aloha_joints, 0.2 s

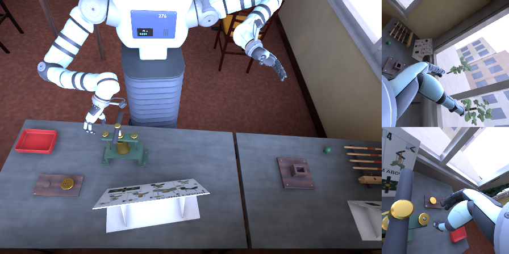R joints 33 47 -39 123 88 -158 166, 416 -263 282, 2 -1 -100, 64 -77 2, 36, tips 13 15 104, 20 63 106, 5 65 105. L joints -13 117 16 138 37 -78 -117, 456 362 617, 94 -28 17, -33 -88 35, 81, tips 13 10 103, 18 -89 104, 3 -89 105. Torso joints 376. Base. Camera 954 -74 1094, -52 21 -83, 18 98 13
[-0.223, 2.045, 0.284, 2.409, 0.653, -1.353, -2.038, 1.00, 0.013, 0.010, 0.103, 0.018, -0.089, 0.104, 0.003, -0.089, 0.105, 0.572, 0.818, -0.678, 2.145, 1.541, -2.755, 2.901, 0.45, 0.013, 0.015, 0.104, 0.020, 0.063, 0.106, 0.005, 0.065, 0.105, 0.376, 0.000, 0.000, 0.000]

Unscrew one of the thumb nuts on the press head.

[-0.218, 2.039, 0.283, 2.410, 0.654, -1.354, -2.045, 1.00, 0.013, 0.010, 0.103, 0.018, -0.089, 0.104, 0.003, -0.089, 0.105, 0.582, 0.796, -0.742, 2.099, 1.452, -2.658, 2.857, 0.07, 0.015, 0.042, 0.096, 0.019, 0.050, 0.103, 0.005, 0.052, 0.101, 0.375, 0.000, 0.000, 0.000]
